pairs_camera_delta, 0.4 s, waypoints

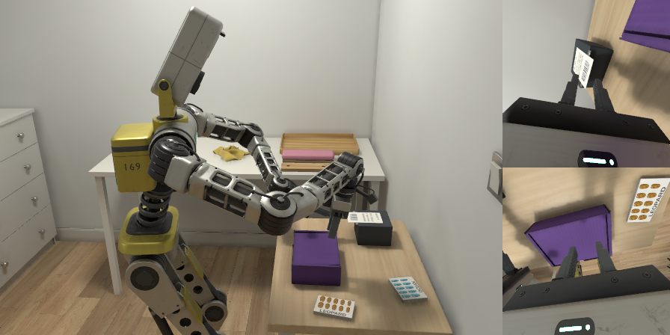R 234 183 1296, -17 91 37, -12 35 -93, 35. L 282 146 1516, 93 38 3, -36 86 37, 28. Base. Camera 1543, -3 -94 -35

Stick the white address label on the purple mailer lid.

R: position x=-1 y=+0 z=+1 rotation rx=+0.1 ry=-0.1 rz=+0.1 | L: position x=+44 y=+14 z=+9 rotation rx=-0.1 ry=+1.5 rz=-2.5
